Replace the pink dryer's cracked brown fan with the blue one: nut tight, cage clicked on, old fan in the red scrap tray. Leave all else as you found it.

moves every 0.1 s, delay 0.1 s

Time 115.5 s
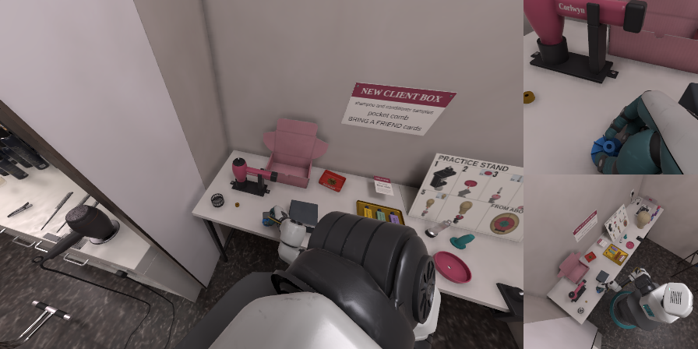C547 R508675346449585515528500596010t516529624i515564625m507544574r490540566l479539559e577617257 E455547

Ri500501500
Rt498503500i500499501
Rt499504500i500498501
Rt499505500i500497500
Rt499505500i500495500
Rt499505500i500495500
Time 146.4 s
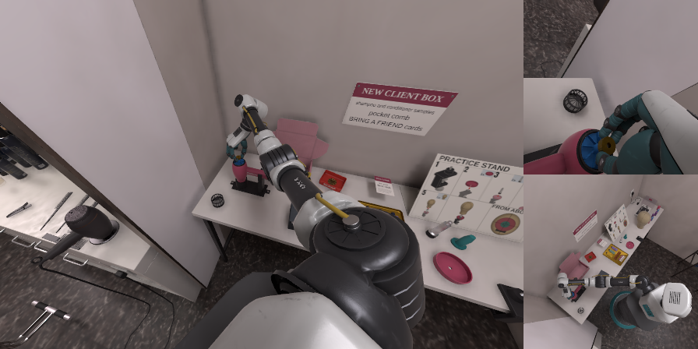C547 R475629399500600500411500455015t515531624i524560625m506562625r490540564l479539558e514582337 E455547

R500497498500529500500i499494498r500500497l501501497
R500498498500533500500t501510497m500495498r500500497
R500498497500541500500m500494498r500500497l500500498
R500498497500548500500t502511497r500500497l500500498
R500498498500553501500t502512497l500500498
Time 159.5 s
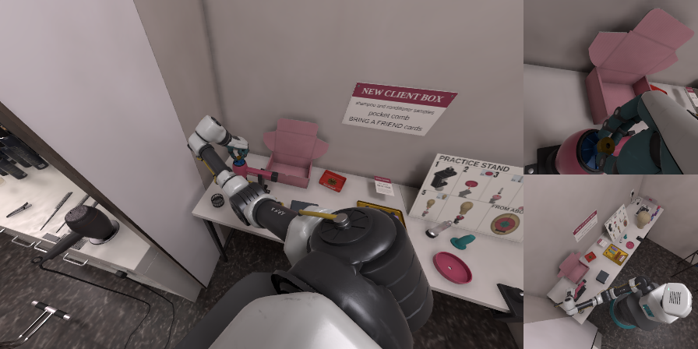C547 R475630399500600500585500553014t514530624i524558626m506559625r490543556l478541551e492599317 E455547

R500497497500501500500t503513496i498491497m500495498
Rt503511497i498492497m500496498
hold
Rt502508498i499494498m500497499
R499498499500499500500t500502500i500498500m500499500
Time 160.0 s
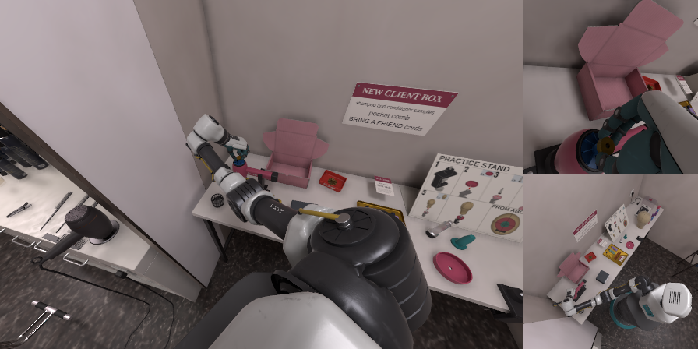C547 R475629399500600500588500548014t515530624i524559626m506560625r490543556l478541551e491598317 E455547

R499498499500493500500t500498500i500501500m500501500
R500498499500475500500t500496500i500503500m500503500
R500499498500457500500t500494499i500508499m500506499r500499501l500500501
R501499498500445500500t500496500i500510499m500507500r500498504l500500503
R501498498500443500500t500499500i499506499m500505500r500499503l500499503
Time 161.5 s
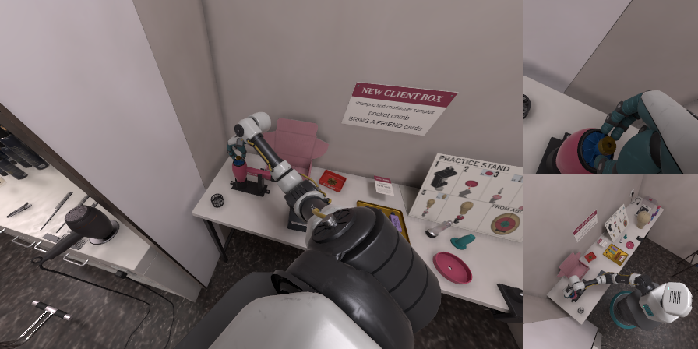C547 R474630399501600500408501540026t515526624i524568625m506568625r490541565l479540559e533604325 E455547

R500497499500454500500
R500497498500462500500
R500498498500468500500
R501498498500471500500
R500497497500480500500
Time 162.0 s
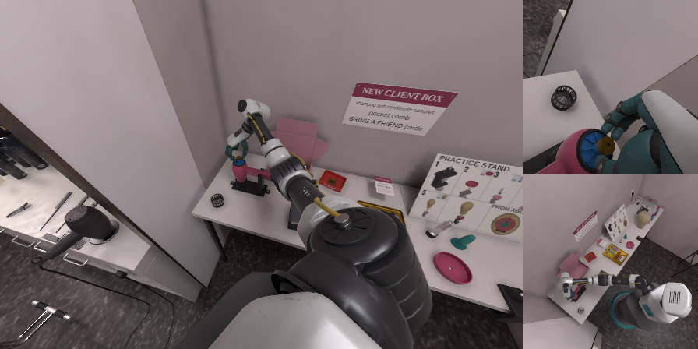C547 R475630399500600500405500470026t515526624i524568625m506568625r490541566l478539560e519589334 E455547

R500497497501490500500
hold
hold
Rt500502500i500497500m500497500
R501498498500501500500t500504500i500495500m500496500
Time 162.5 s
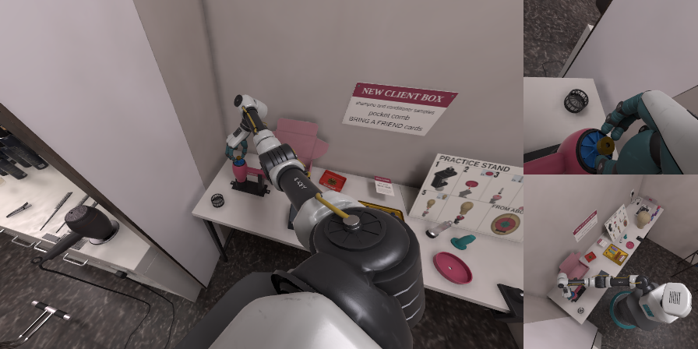C547 R475630399500600500412500452026t515526624i524568625m506568625r490541566l478539560e513582337 E455547

R500498498m500496500
Rt500503500i500495500m500496500
Rt500503500i500495500m500496500
Rt500498500i500497500m500496500
Ri500500499m500495500
R501498498500502500500t501504499i499497499m500499499
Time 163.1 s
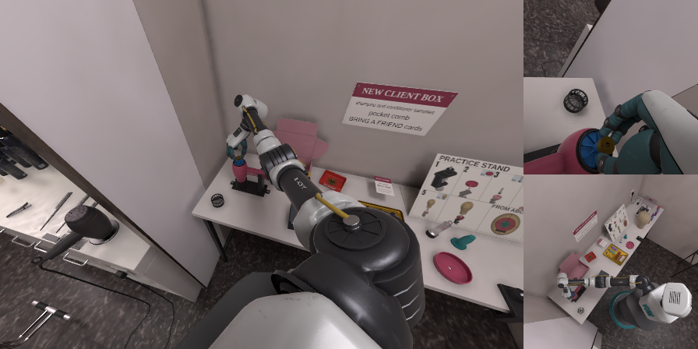C547 R474630399500600500412500453017t515529624i524561626m506561625r490541566l478539560e513582337 E455547

R501498498500512500500t501511498i499494498m500497498r500500497l501501498
R501498498500522500500t501512497m500497497
R501498497500528500500i499494498m500496498r500500497l501501497
R501498497500532500500t502511497i499493498m500495498r500500497l501500497
R500498497500539500500t502512497i498492498m500494498r500500497
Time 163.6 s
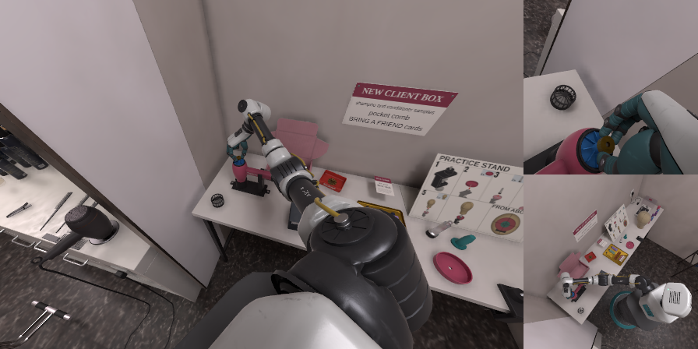C547 R475630399500600500402500480015t514531624i524561625m506561625r490541563l479540557e521591333 E455547

R500498498500548500500t503513496i498491497m500493497r500500497l500500498
R500498497500553500500r500500497l500500498
R500498498500555500500l500500498
R499498498501557500500r500501497l500501498
R499498499501558500500
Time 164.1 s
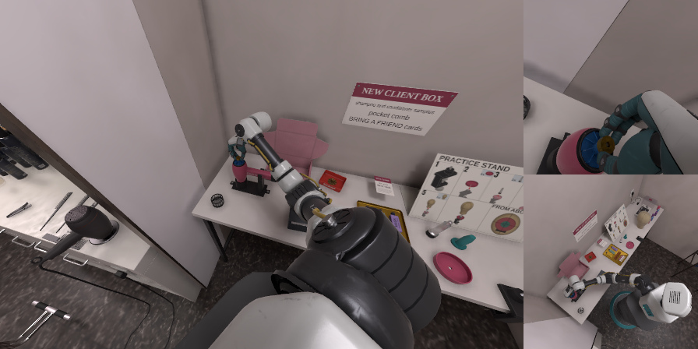C547 R474630399500600499418501557014t514531624i524561625m506560624r490540559l479540554e534605323 E455547

R500498499501559500500
R500498499500559500500m500494498r500501498l500501498
R500498499500560499500
R499498498500559499500
R499498498500559499500
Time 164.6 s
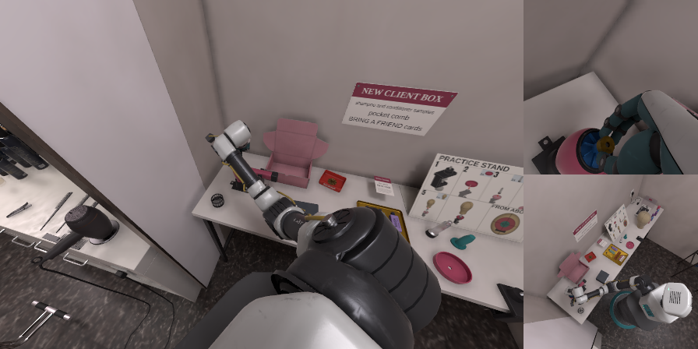C547 R475630399499600500501500600014t514531624i524560625m506560625r490542556l478541551e517614313 E455547

R499498498500559499500
R499498499499558499500
R499497498499557499500
R500497498499541498500
R500497498500521498500
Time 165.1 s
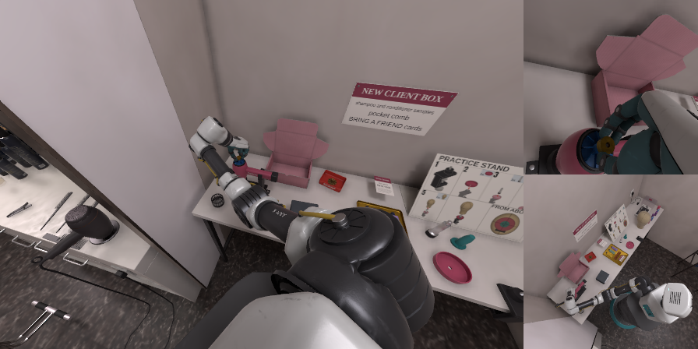C547 R475630399499600500582501557014t514531624i524560625m506560625r490542556l478541551e495602316 E455547

R500497498500506499500t503513496m500495498r499501500
Rt503509498i499494498m500497499
hold
hold
hold
R499497499
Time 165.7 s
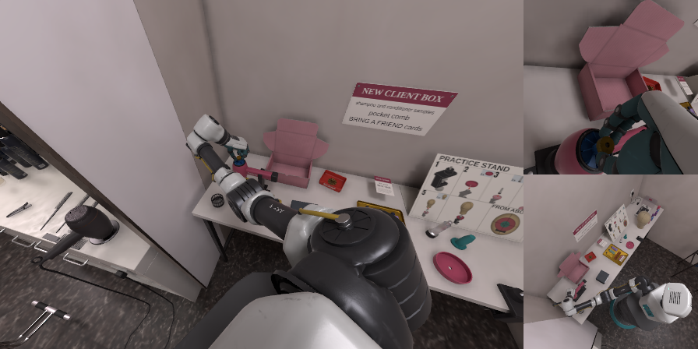C547 R475630399500600500587500548015t515531624i524560625m506560625r490543556l478541551e491598318 E455547

hold
hold
R499498499t502509498
R499498499500497500500t501504499i499497499m500499499
R499498499500480500500t500499500i500501500m500501500
R500498498500460500500t500497500i500503500m500503500
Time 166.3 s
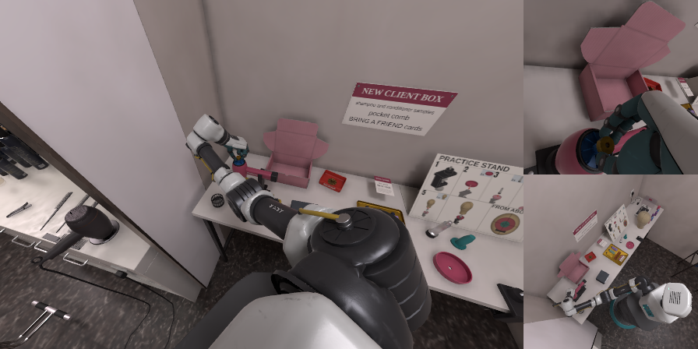C547 R474630399500600500586500551016t515530624i524561625m506561625r490543556l478541551e491597318 E455547

R501498498500446500500t500495500i500504500m500504500
R501498498500442500500i500504500
R501498498501441500500t500499500
R500498498501442500500i500502500m500503500r500499504l501498502
R500498499500441500500i500502500l501498505
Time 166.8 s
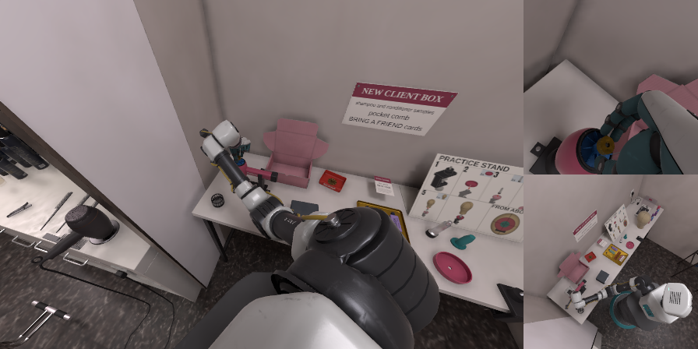C547 R475630399500600500514500599025t515526624i524566625m506565625r490543556l478541551e507612312 E455547

R500498499500442500500r501497504l500499504
R500498499500442501500r500499505l500499503
R500499498499442501500r500499505
R500498498499443501500l500500502
R500498499500443501500l501500502
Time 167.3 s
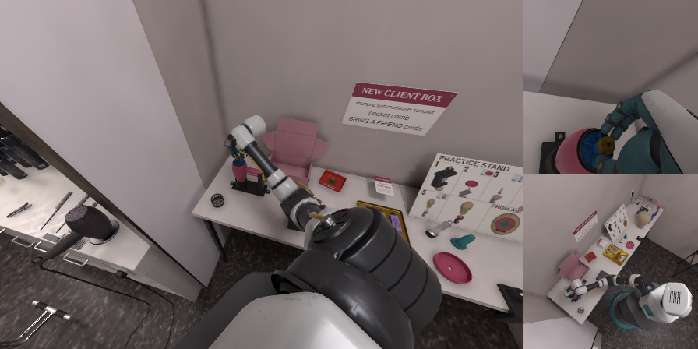C547 R474630399501600500426501567026t515527624i524567625m506567625r490540564l478539556e530610319 E455547

R501498499500445501500r500500502
R501498500499445500500r500500501l501500502
R500497499499452500500
R499497498500461501500
R500498498500468500500l500500501
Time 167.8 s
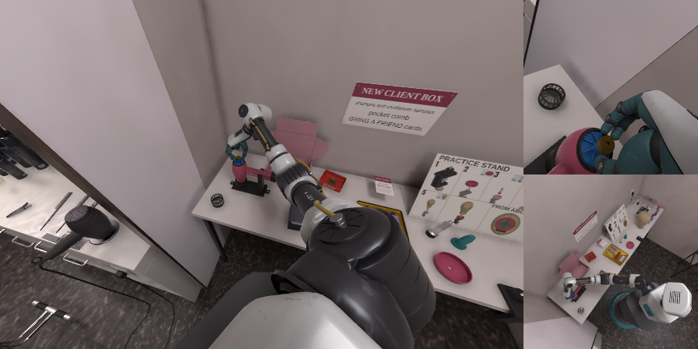C547 R474630399500600500401500487026t515527624i524567625m506567625r490540566l479539559e526595331 E455547

R501498498500471500500
R500497497500477500500
R500497497501487500500
hold
hold
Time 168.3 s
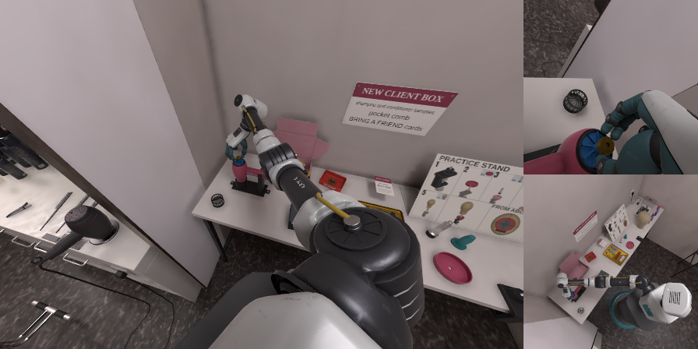C547 R474630399500600500412500452026t515527624i524567625m506567625r490540566l479539559e513581337 E455547

hold
hold
hold
R500498497
R501498496
hold
